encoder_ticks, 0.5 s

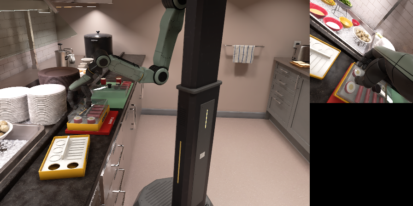R joints -79 9 109 -18 -87 29, 228 504 1038, -3 -3 -100, 70 71 -5, 35, tips 20 29 148, 31 83 150, 8 84 150, -13 48 80. Torso joints 834. Base. Camera -826 1032 1510, 66 -65 -37, -70 -72 2
1153,2145,3283,1841,1053,2382,35,20,29,148,31,83,150,8,84,150,-13,48,80,834,0,0,2048

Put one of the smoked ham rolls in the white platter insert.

1347,2060,3419,1890,1022,2282,35,20,29,148,31,83,150,8,84,150,-13,48,80,834,0,0,2048
